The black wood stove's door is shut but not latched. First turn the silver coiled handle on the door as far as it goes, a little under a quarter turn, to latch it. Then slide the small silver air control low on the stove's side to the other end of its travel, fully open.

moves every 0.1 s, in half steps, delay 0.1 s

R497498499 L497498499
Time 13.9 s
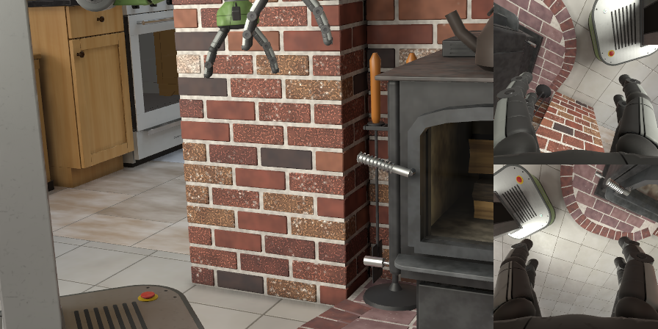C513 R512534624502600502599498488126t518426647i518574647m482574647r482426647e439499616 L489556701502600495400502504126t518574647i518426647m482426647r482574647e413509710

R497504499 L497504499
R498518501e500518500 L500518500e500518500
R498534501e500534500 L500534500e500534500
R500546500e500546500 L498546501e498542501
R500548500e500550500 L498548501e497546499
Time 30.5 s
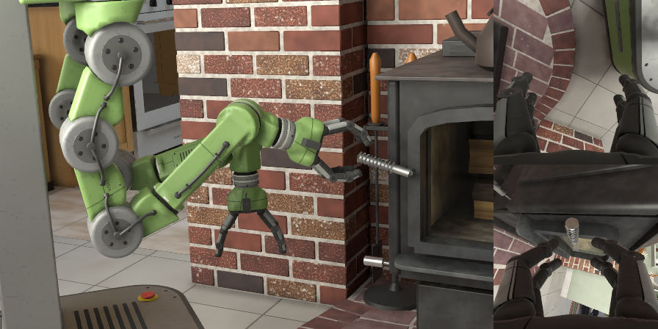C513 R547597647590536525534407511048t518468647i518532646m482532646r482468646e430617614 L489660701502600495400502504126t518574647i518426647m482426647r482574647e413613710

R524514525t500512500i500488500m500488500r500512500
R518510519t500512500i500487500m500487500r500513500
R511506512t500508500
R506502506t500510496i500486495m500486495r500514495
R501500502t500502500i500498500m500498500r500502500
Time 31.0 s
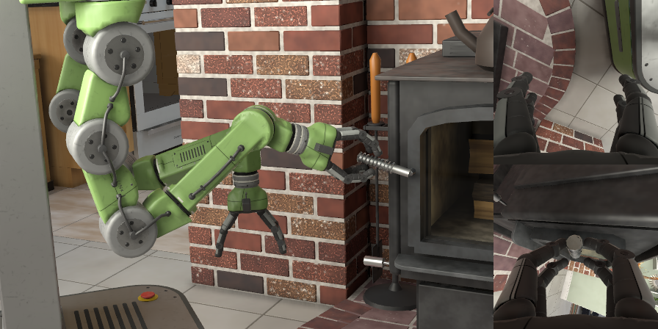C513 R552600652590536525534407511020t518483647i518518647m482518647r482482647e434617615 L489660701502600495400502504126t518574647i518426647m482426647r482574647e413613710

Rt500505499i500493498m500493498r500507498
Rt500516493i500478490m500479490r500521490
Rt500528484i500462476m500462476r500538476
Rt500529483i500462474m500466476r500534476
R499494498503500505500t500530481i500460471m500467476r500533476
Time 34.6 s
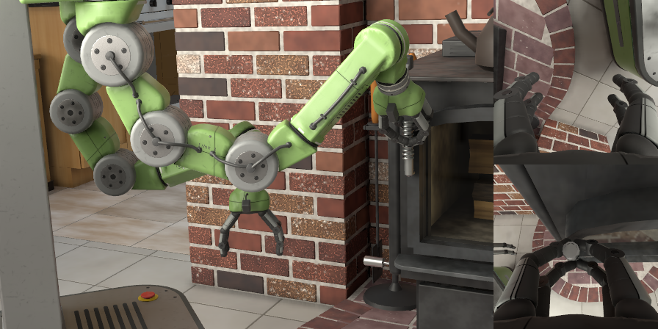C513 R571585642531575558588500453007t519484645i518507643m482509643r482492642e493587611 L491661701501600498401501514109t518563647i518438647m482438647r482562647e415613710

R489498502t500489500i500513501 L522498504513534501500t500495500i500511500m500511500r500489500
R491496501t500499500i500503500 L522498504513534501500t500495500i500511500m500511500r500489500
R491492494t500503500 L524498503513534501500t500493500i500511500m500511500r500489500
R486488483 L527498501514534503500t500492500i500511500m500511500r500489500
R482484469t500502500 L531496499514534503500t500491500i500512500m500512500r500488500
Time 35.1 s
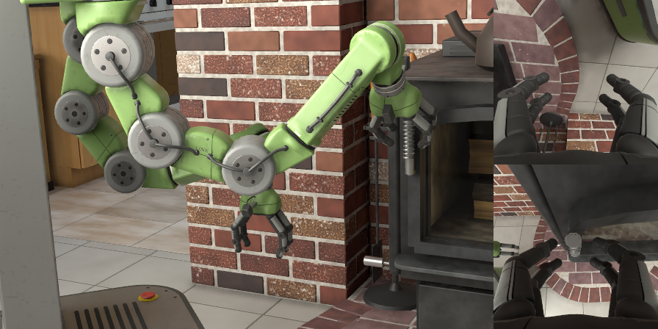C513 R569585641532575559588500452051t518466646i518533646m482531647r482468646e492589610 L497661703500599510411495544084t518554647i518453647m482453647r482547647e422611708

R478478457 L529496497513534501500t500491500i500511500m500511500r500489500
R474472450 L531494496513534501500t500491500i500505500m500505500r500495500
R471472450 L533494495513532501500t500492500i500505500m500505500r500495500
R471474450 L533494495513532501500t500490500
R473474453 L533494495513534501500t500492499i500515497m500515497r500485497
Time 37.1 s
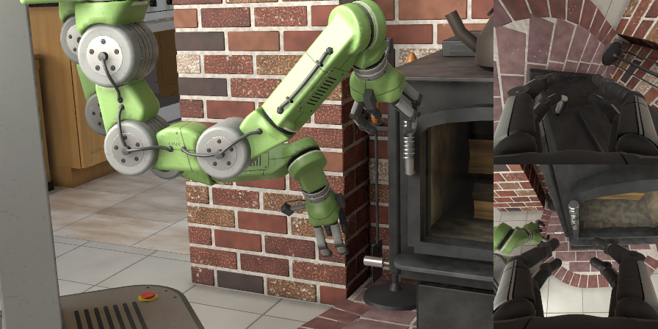C513 R558574620532574559588500452049t518468646i518533646m482532647r482468646e483578600 L540653685531585542518451585048t518532646i518468647m482468647r482532647e451599690

L531492464510532501500
L526492468510526501500
L519494475507518500500
L512496485503512501500
L504498495500506500500
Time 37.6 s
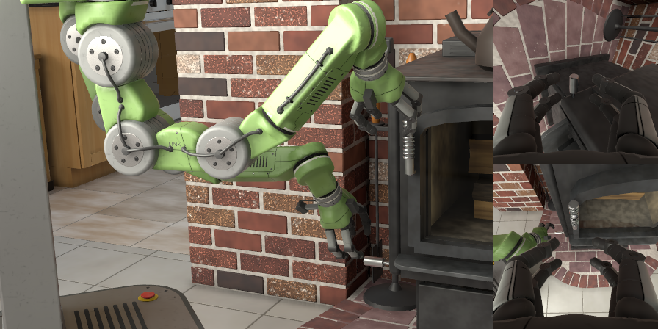C513 R558574620532574559588500452049t518468646i518533646m482532647r482468646e483578600 L548652677540582541537445574048t518532646i518468647m482468647r482532647e454596686

hold
L498498501
hold
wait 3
L498496501
hold
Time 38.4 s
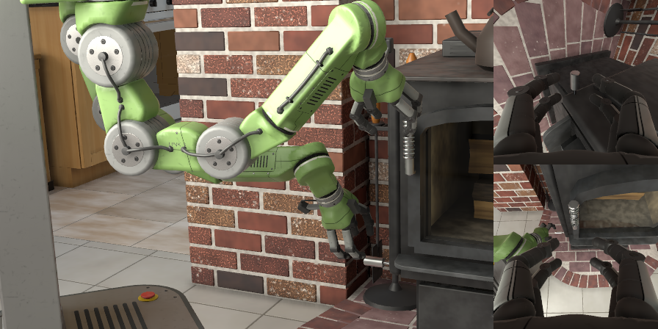C513 R558574620532574559588500452049t518468646i518533646m482532647r482468646e483578600 L548651676541582540539445573048t518532646i518468647m482468647r482532647e454596686

hold
hold
L508512504
L518524509
L524534510
L527538511t500498500i500503500m500503500r500497500
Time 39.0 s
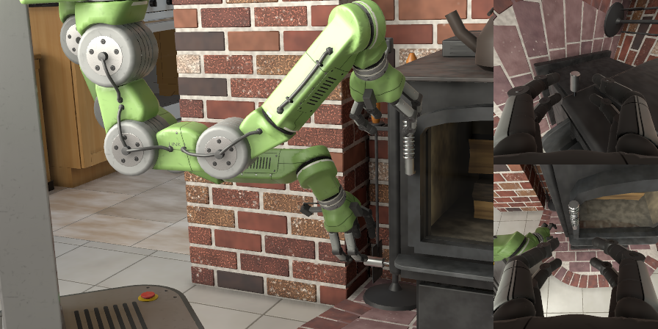C513 R558574620532574559588500452049t518468646i518533646m482532647r482468646e483578600 L550654677541582540539444573048t518532646i518468647m482468647r482532647e456595686

L525534512t500492500i500508500m500508500r500492500
L522530512t500488500i500512500m500512500r500488500
L517522508t500488500i500512500m500512500r500488500
L512514504t500489500i500511500m500511500r500489500
L505506504t500491497i500513496m500513496r500487496
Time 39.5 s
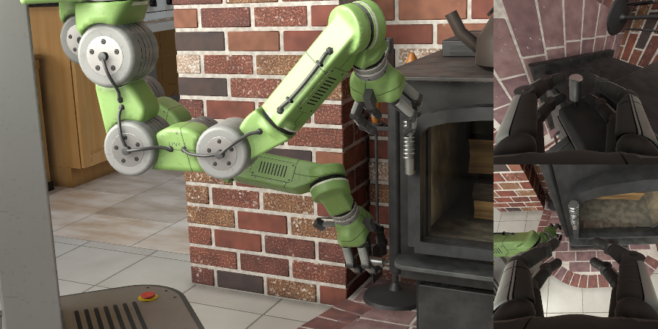C513 R558574620532574559588500452049t518468646i518533646m482532647r482468646e483578600 L557663680540582540539444573027t518521646i518478647m482478647r482522647e464591685

Lt500499500i500501500m500501500r500499500
Lt500495499i500507498m500508498r500492498
Lt500483493i500524489m500525489r500475489
Lt500470484i500540475m500542474r500459474
Lt500466478i500546466m500548465r500453465
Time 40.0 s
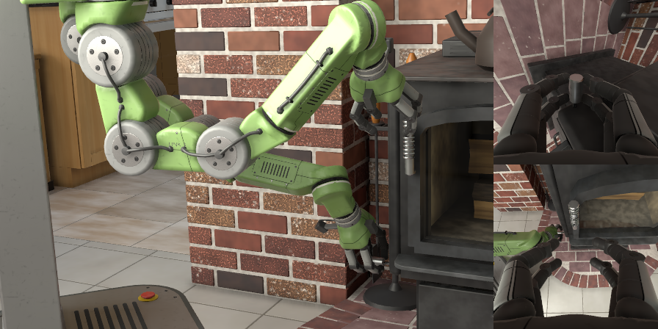C513 R558574620532574559588500452049t518468646i518533646m482532647r482468646e483578600 L558664680541582540539445573014t518515646i518485646m482484646r482516646e465591685

L494498502
L486496505r500454467
L478496510t500468480
L470496513
L467496515
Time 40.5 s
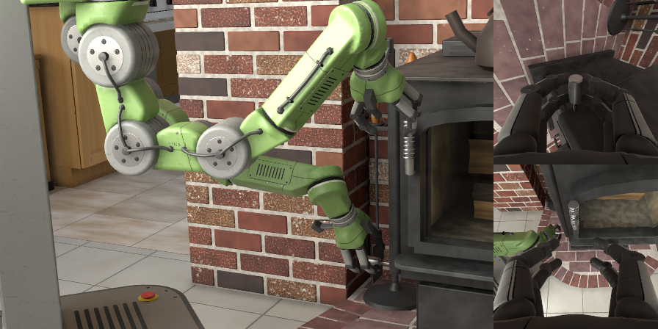C513 R558574620531574559588500452049t518468646i518533646m482532647r482468646e483578600 L555665682541582540540445573012t518514645i518486645m482484646r482515645e462594687

L467496515
L470496513
L473496511
L478496510
L483496507
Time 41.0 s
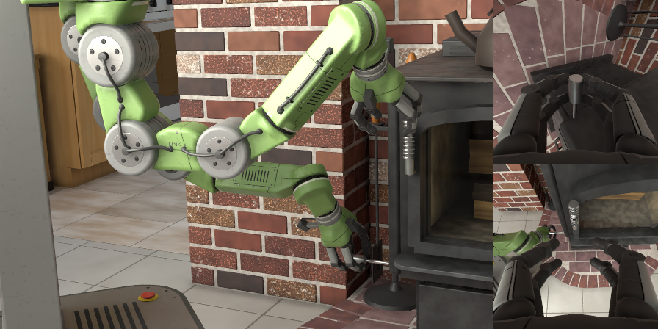C513 R558574620531574559588501452049t518468646i518533646m482532647r482468646e483578600 L548665686541582540540444573012t518514645i518486645m482484646r482515645e453600691

L484496506
hold
R496496501 L486498505
R495496503
Lt500475486i500537477m500538477r500463478
L488498503t500491496i500514494m500515494r500486494
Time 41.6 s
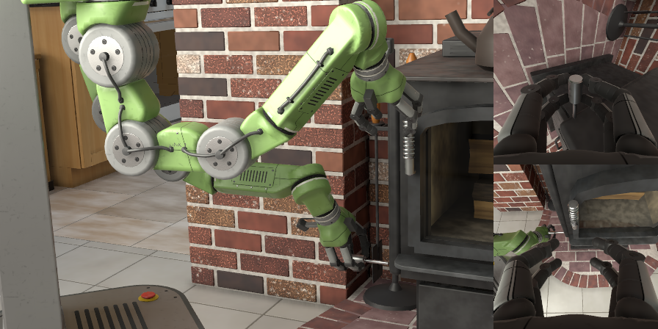C513 R558574620531574559588501452049t518468646i518533646m482532647r482468646e483578600 L548664686542582540539444573012t518514645i518486645m482484646r482515645e452601691

R496498498 L491498501t500501500i500500501m500500501r500500501
L493498500t500501500i500499500m500499500r500501500
L496498501t500501500i500499500m500499500r500501500
R499498503 Lt500501499i500499499m500499499r500501499
Lt500505499i500494499m500495499r500505499
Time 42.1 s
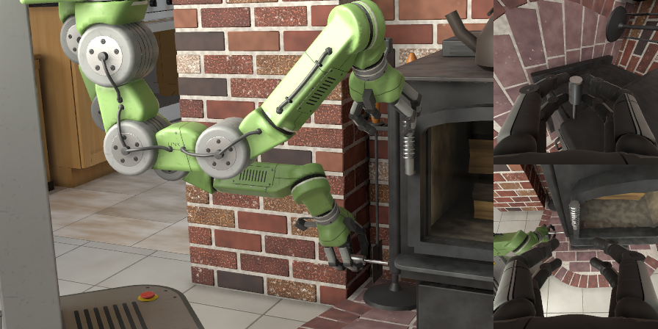C513 R558574620532574559588500452049t518468646i518533646m482532647r482468646e483578601 L547664686541582540539444573018t518517646i518483646m482482647r482518646e452601691

R499498498 L496494498t500513500i500487500m500488499r500513500
L489486495t500519501i500483501m500484500r500519501
R497496502 L481476493t500520501i500481501m500481500r500520501
L474466491t500519501i500481501m500481501r500519501
R498498501 L469458487t500513500i500485500m500485500r500514500
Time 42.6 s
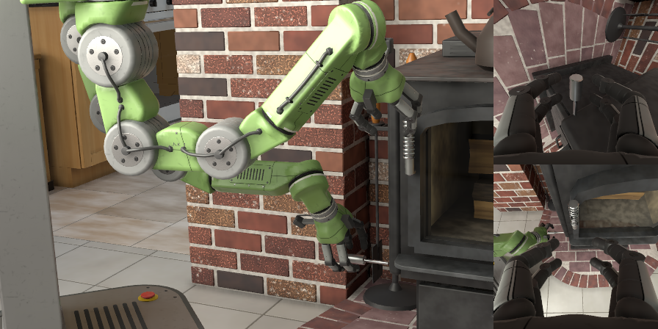C513 R558574620532574559588500452049t518468646i518533646m482532647r482468646e483578600 L545662685541582540539445573051t518535646i518467647m482467646r482534647e450602691

L466454485
L464454486
L464454486
L473466489i500499500
L484478494
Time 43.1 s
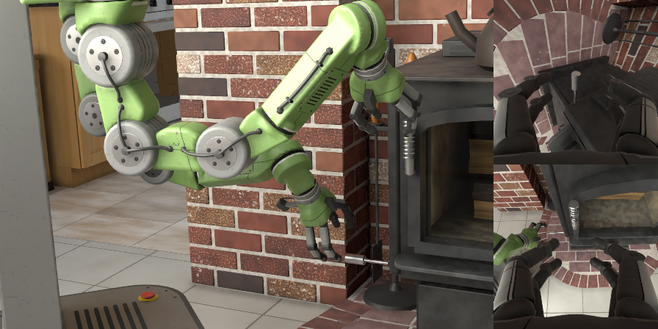C513 R558574620531574559588500452049t518468646i518533646m482532647r482468646e483578600 L536650681541582540539445573079t518548646i518453647m482453646r482548647e443603692

hold
L497496499
hold
hold
hold
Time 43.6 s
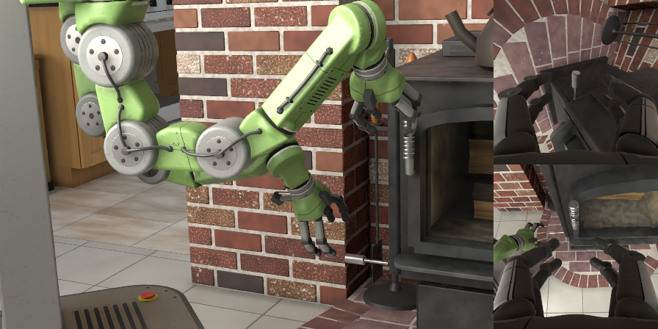C513 R558574620532574559588500452049t518468646i518533646m482532647r482468646e483578600 L534647680541582540539445573079t518548646i518453647m482452646r482548647e441603692

hold
hold
hold
hold
hold
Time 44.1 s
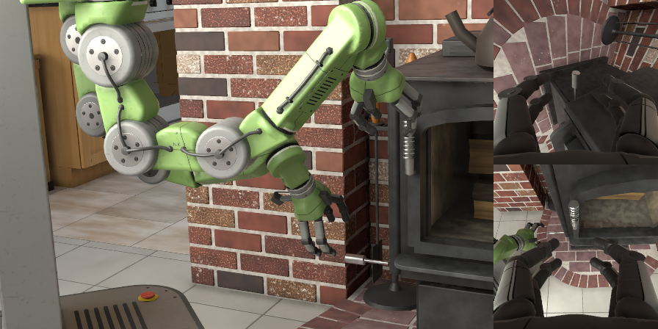C513 R558574620532574559588500452049t518468646i518533646m482532647r482468646e483578600 L534647680541582540539445573079t518548646i518453647m482452646r482548647e441603692

done
